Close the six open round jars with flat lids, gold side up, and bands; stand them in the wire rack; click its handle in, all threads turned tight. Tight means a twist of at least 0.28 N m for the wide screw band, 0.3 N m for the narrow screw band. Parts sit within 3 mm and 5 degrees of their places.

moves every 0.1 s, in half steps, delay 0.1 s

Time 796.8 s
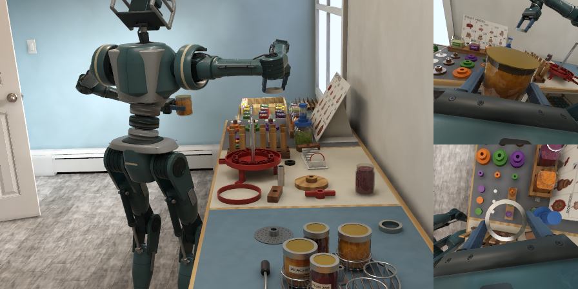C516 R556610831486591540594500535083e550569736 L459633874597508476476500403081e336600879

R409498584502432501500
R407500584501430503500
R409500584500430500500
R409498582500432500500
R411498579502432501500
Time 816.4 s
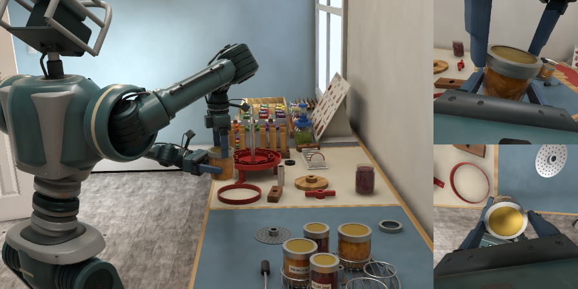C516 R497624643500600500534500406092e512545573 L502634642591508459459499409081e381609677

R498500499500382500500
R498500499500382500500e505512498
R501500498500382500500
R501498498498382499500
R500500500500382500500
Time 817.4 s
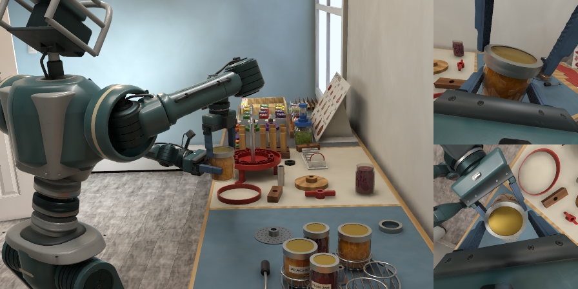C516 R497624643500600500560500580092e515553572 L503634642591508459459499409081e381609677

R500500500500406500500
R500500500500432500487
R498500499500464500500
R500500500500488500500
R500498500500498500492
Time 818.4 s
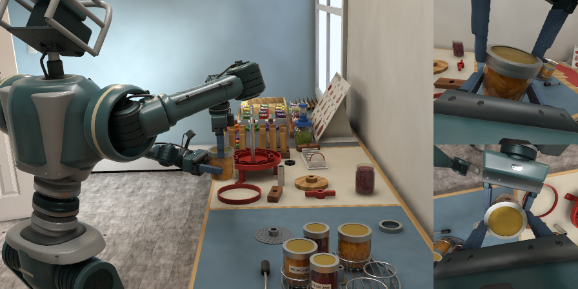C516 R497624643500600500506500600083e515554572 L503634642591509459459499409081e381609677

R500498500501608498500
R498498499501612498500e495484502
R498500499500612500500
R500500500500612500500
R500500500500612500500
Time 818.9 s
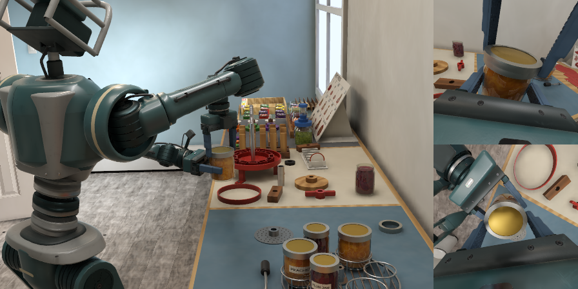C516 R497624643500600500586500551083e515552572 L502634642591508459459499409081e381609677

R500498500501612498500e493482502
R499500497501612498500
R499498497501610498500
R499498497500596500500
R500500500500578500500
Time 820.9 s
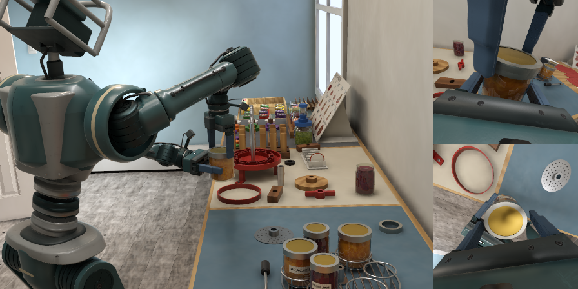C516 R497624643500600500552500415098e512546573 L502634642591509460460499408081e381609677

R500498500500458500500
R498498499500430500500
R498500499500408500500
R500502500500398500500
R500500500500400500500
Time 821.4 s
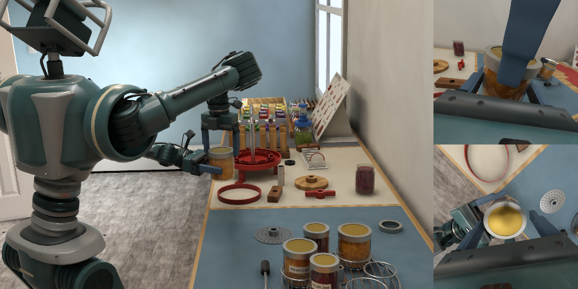C516 R498624643500600500590500456098e513548572 L502634642591509460460499409081e381609677

R498500499500418500500e503506499 L500498500501502498500
R500500500500440500480
R500498500500466500500
hold
hold
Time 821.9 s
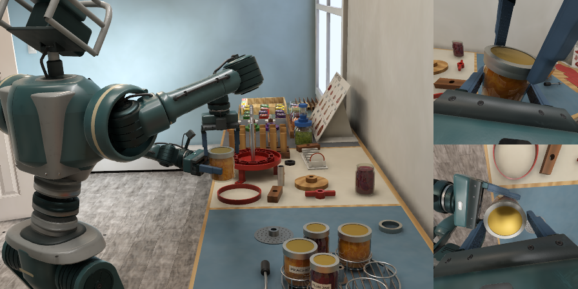C516 R498624643500600500599500511084e514551572 L503634642591509459459500409081e381609677

hold
hold
R501500498500504500500
R501500498500518500490
R500500500500538500500
R500500500501564498500
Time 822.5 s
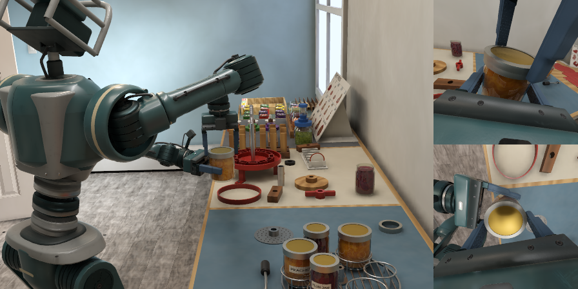C516 R497624643500600500600500505084e514550572 L502634642590509457457500410081e382608677

R501500498501584498500
R501500498501590498500e493482502
R503500499500590500500
R501500498498580499500
R500500500499566497500
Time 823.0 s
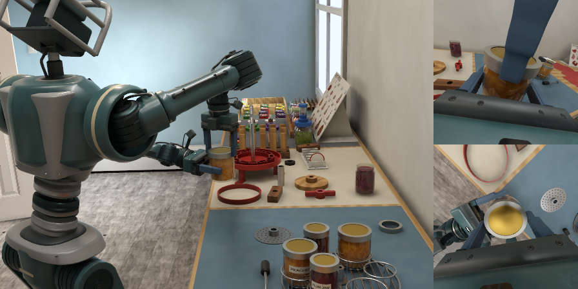C516 R497624642499600500580501440084e513548572 L503634642590508457456500410081e382608677

R500500500499550497500
R500500500500540500500 L501498504500492500500
R503500499500530500500
R501500498501522498500
hold
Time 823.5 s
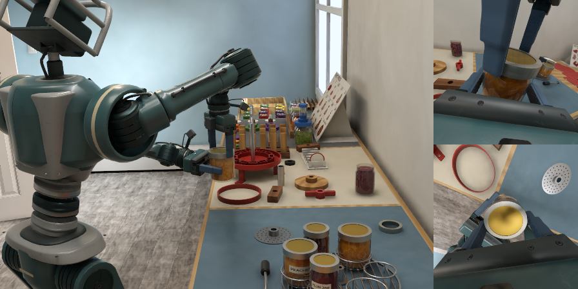C516 R497624643500600500555500416083e513547573 L503634642590509458458500409081e382608677

L497496501
hold
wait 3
L499498502498498499527
hold
L498504499
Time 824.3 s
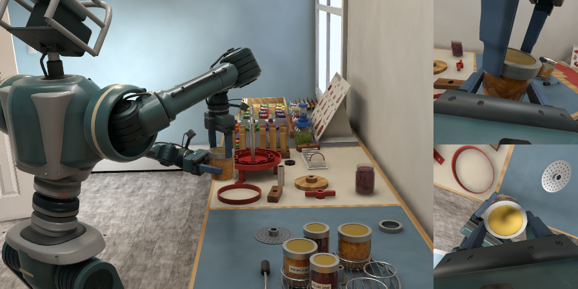C516 R497625642500600500552500415082e513546572 L503633642590508458458500409087e382609677

R499494502500500500500
hold
hold
R506494496
R519492490
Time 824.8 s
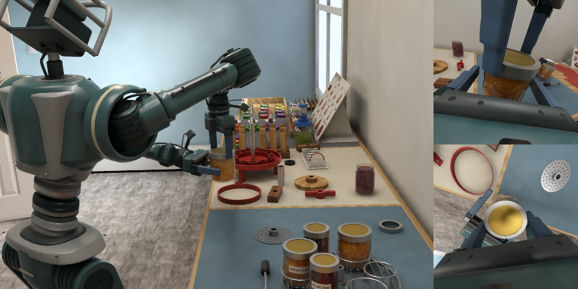C516 R498625642500600500551499414082e513546573 L503634642591508459459499409108e381609677

R542490479
R563488465500502500500
R576488448500510500500
R578486430500516500500e520496424
R574482416500522500500e519494411
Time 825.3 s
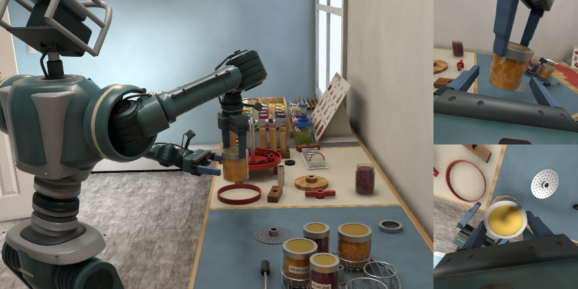C516 R510623635500600500549500413082e516547563 L503634642591508459459499409108e381609677

R568482405500530500500e518508400
R566486398500534500500e517524393
R565488396500534500500
R564486397500534500500e502534399
R561486399500534500500e495538405
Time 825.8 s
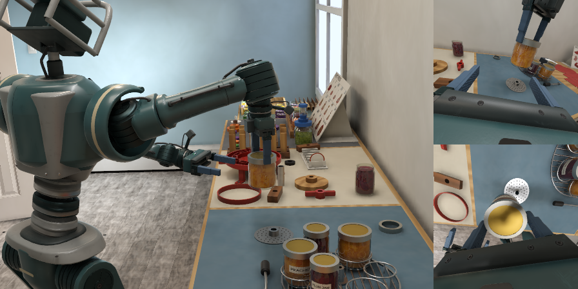C516 R529620610500600500524500403082e521550537 L503634642591508459459499409108e381609677

R564486397500534500500
R564486397500534500500
R564486397498534499500
R563486399498534499500
R563486399500534500500
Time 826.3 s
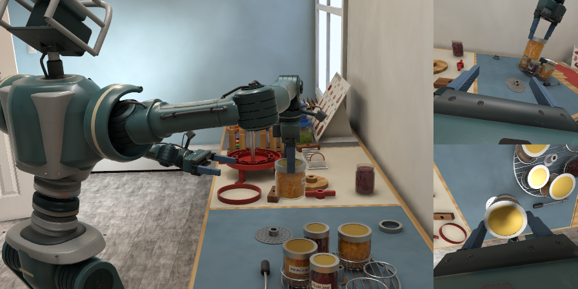C516 R545617582500600500492500400082e517560513 L503634642591508459459499409108e381609676

R564486397500534500500
R564486397500534500500
R563484399500534500500
R563490399501536498500
R562498397501538498500
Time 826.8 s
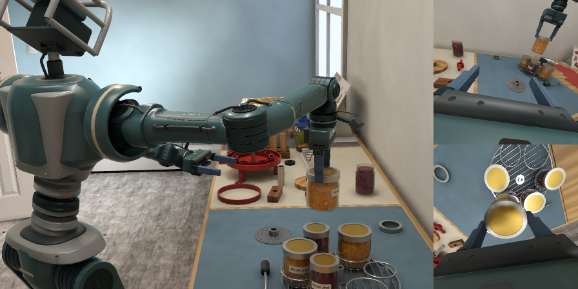C516 R562615555499600500462500408082e512567501 L503634642591508459459499409108e381609676

R556514397500540500500
R547530398498542499500
R537550403498546499500
R527568412500548500500
R516578425500544500500
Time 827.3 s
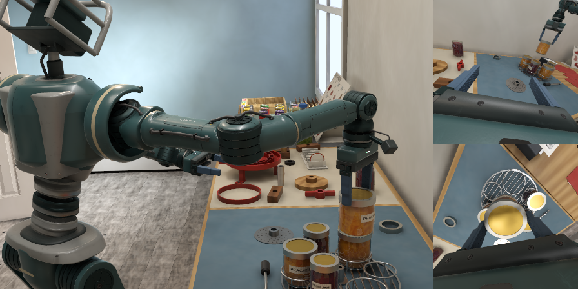C516 R576621528500600500430500429082e508571496 L503634642591508459459499409108e381609676

R507576439498538499500
R502562458498530499500
R499540474499520497500
R500518487501510498500
R499504496
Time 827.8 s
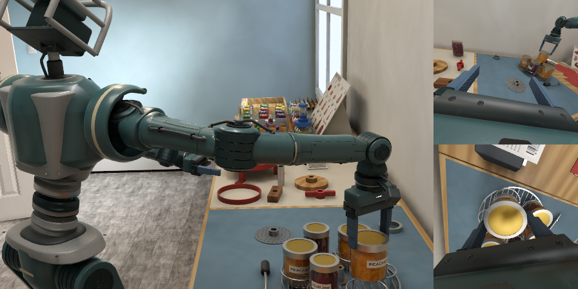C516 R578640513500600500411500454082e506573493 L503634642591508459459499409108e381609676

hold
hold
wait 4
R499494502
hold
R499496502
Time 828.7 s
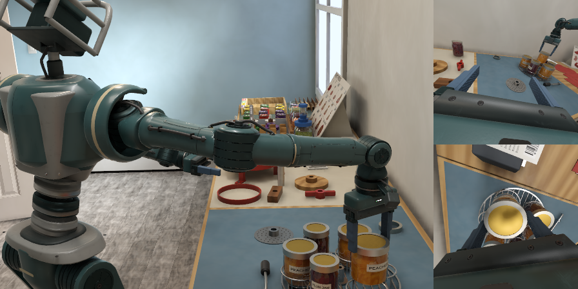C516 R578641512500600500410500456082e506573493 L503634642591508459459499409108e381609676

hold
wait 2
R498500499498500499500
R496506499
R494516498497500501500
R494524498497500501500
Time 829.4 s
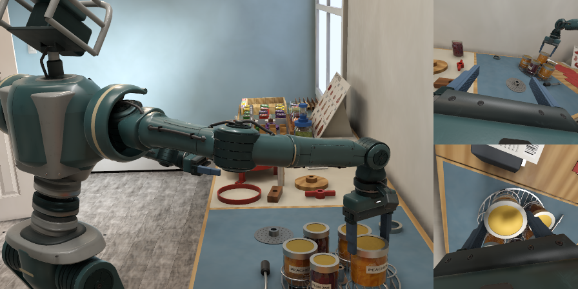C516 R577643512501600499410500455082e506574493 L503634642591508459459499409108e381609676

R496530499
R498534499
R500530500
R500526500
R500516500
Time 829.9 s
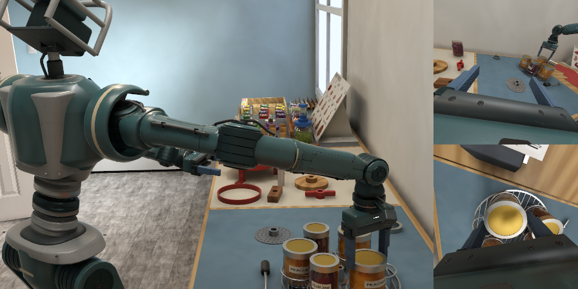C516 R577652512500600498411499455082e508573495 L503634642591508459459499409108e381609676

R500510500
R500504500
R500502500
hold
hold
R500498500
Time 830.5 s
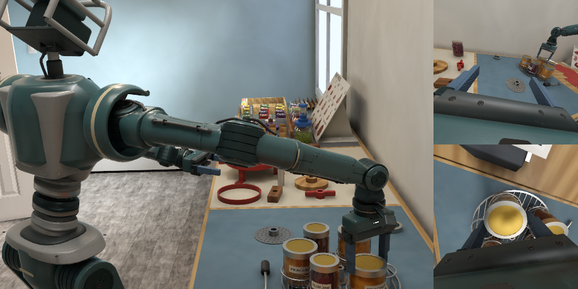C516 R577654512500600498411499455082e509573496 L502634642591508459459499409108e381609676

hold
hold
hold
R500496500
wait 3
R500500500500500500512
hold
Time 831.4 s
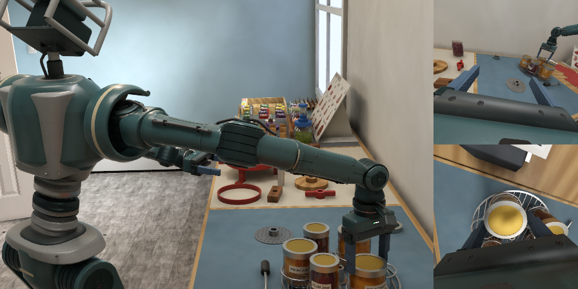C516 R577654512500600498410499455083e509573496 L503634642591508459459499409108e381609676

hold
hold
R500498500 L497500501
R498488499 L486500504
R498474495496500499492 L468500506
R497456473487496493500 L446498508
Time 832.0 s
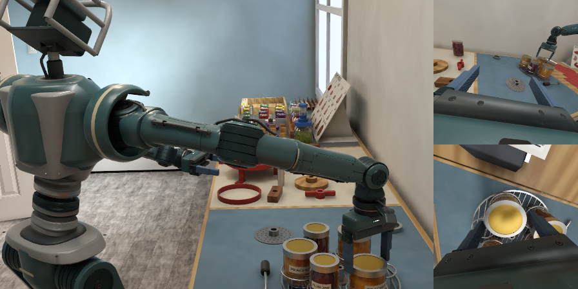C516 R577652512500600498411499455094e508573496 L501634643591508459459499409108e380609677

R497448444477490488500 L428498513
R496462403461484478500 L419498514
R497480378449480469500 L416498515
R498488380450478467500 L416498515
R499488400459482471500 L418498516
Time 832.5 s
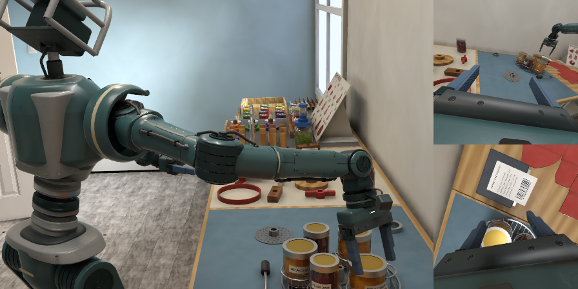C516 R576643490520593469417500445086e498576484 L481633646591509459459499409108e362609681

R499490430471488479500 L418500516500500500500
R500494458483492488500 L416500515
R500498483492496493500 L416498515e420474497
L420498516e427472495
L430500513e437476493
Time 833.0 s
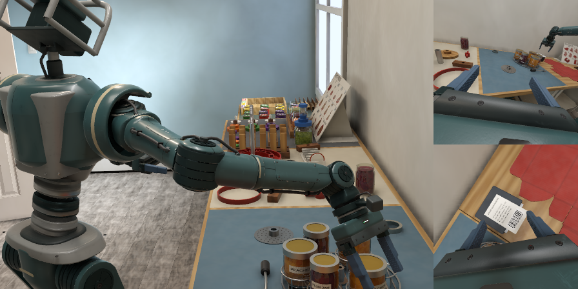C516 R576641477537582455422500437086e488576477 L458633651591509459459500409108e340605681

L443500512e448480490
L461498508e467484492
L477500505e480490495
L491500501e492496499
L497500501
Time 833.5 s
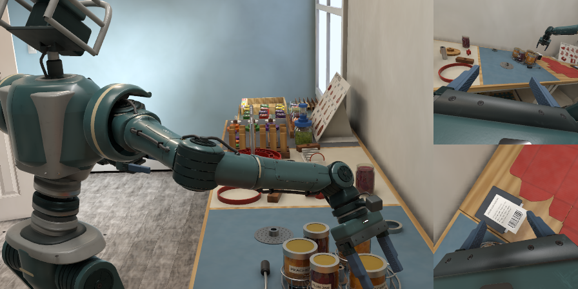C516 R576641477536582455422500437086e488576477 L447633653591509459459500409108e328600680

hold
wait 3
R501502498 L501500503
hold
hold
hold
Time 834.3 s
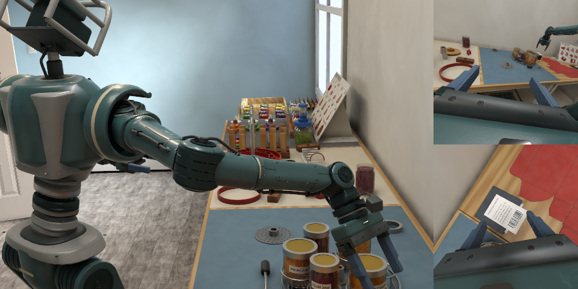C516 R576641477536582455422500437086e488576477 L447633653591509459459500409108e327599680

B502501500
B506503501
R502500501 B512506502
L501502503 B518509503
B524511504
B530514504
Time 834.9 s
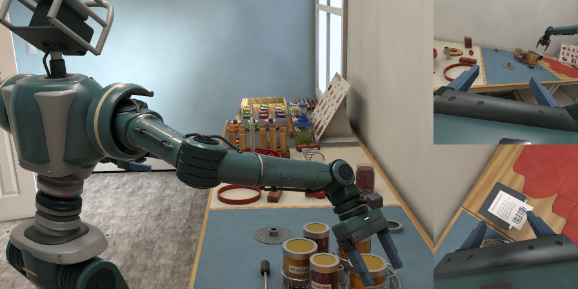C516 R577641483537582455422500437086e490576482 L447633658591509460459500409108e328600684

B536517505
B541520506
B546522507
B550524508
B554526508
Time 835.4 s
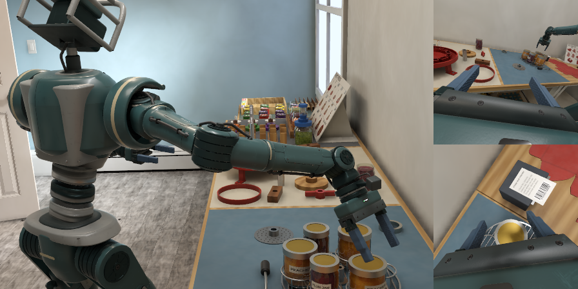C516 R584641508537582456424500435086e497576506 L450633681592509461461500408108e331600704

B557528509
B560529509
B562530509
B564531509
B566532510
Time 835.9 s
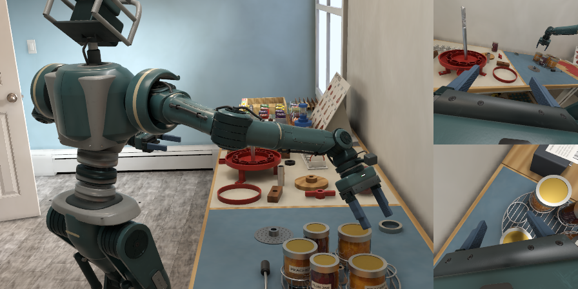C516 R594641548539582457426500433086e506576542 L454633716593509464464500407108e334600735

B567533511
B567533511
B567532510
B566532509
B564531509
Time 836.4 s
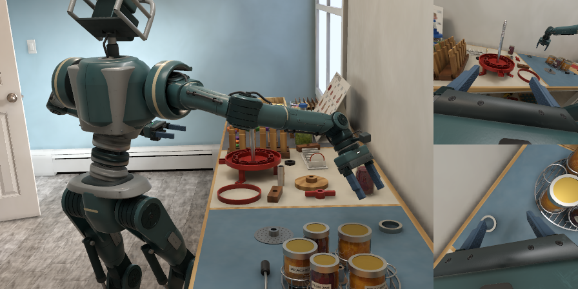C516 R603641594540582459428500430086e516576585 L457633757594509468468500405108e336600772

B562530510
B560529510
B557528509
B553526508
B549524507
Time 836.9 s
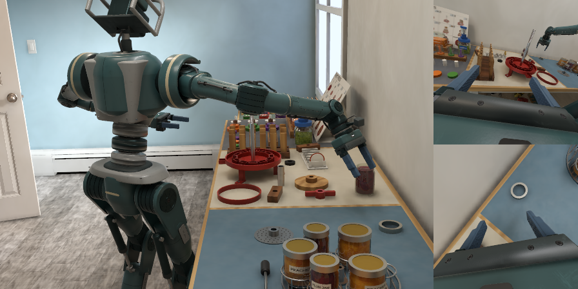C516 R610641637542582460431500428086e523576625 L459633795595509471471499404108e337600805

B545522507
B540519506
B535516505
B530514504
B524512504
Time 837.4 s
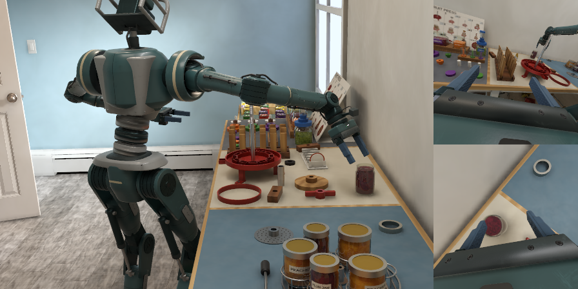C516 R614641667543582461433500426086e527576653 L459633821596509474473499404108e337600829

B518509503
B512505502
B506502501
hold
hold
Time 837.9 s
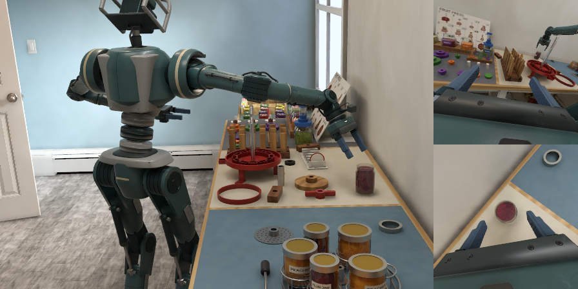C516 R615641679543582461433500426086e529576664 L459633831596509474474499403108e337600838

hold
hold
R506512496
R510524491
R515536486
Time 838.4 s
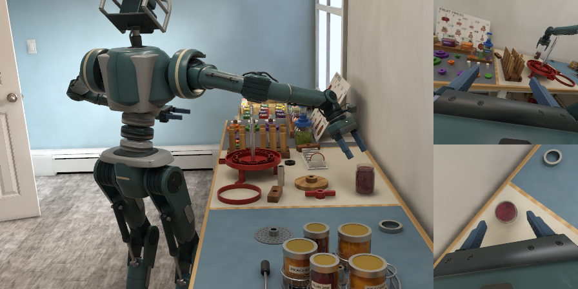C516 R616642678543582462433500426086e529576664 L459633831596509475474500403108e337600838

R519540483
R519536483
R514528486
R510518491
R506512494
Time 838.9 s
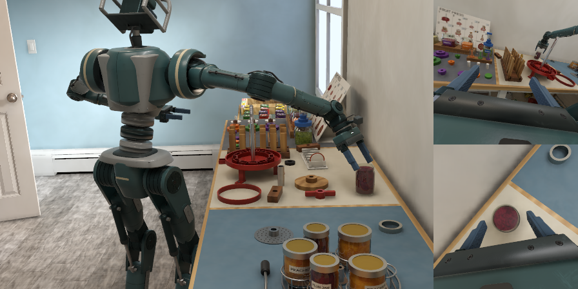C516 R620651674543582462433500426086e533576668 L459633831596509475474500403108e337600838

hold
hold
hold
R500500500500500500460
R500500500500500500460
R500500500500500500460
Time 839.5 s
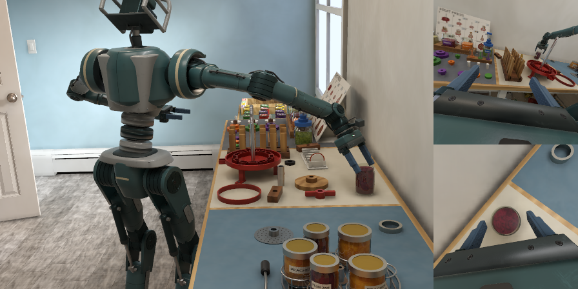C516 R621653673543582462433500425086e534576669 L459633831596509475474500403108e337600838

R500500500500500500460
R500500500500500500460
R498500499500500500460
R498500499500500500490
R500500500500500500490
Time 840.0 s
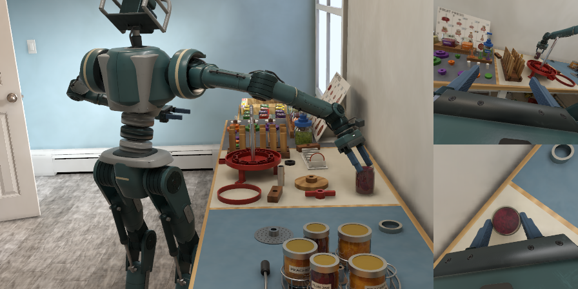C516 R621653674543582462433500425059e534576669 L459633831596509475474500403108e337600838

R500494500500500500490 L508500501500500500490
R500484500 L523500500
R499464504500498500500 L547500500
R494444511500494500500e478504477 L572500500
R482436532500484500500e470508470 L589500502
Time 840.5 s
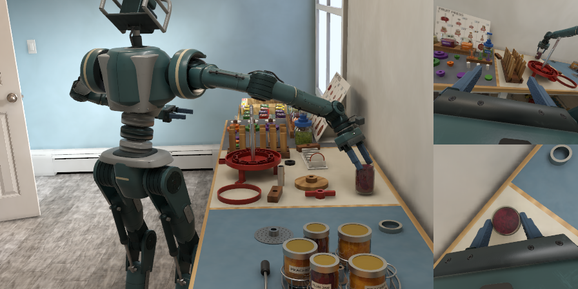C516 R620650674543582462434500425059e533576668 L464633831596509474474499403098e341602839

R468440561500468500500 L594500499
R457448585501454498500 L594500499
R451456595501448498500 L593500501
R449460601500446500500 L593500501
R449462603500444500500e478500484 L593500501
